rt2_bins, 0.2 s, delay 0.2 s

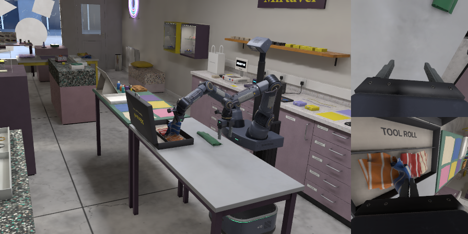R 617 -126 992, 1 -64 -77, 1 -77 64, 3. L 442 287 1001, 0 0 -100, -99 -17 0, 82. Base. Camera 1629 2017 1774, -41 -86 -30, -91 42 4

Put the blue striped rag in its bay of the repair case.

0 128 138 117 120 128 129 250 128 128 128 128 128 128 65 128 128 128
